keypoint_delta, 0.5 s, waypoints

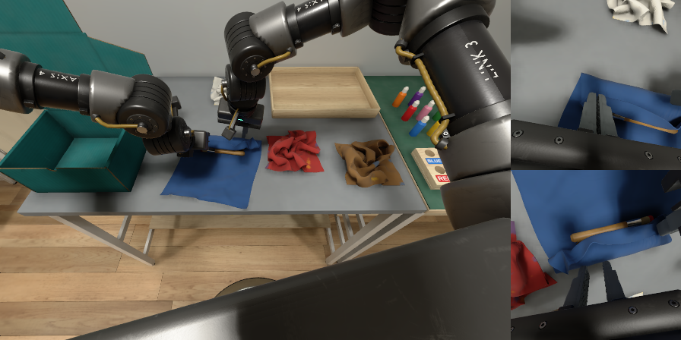R -50 454 452, -14 96 26, -98 -16 7, 22. L -176 473 435, 1 77 64, 100 4 -6, 2. Base. Head -14 55. Camera 514, 0 82 57, 100 0 0

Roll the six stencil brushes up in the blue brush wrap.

R490496536493506459494505463 L500499500504501500495500501 B500500500
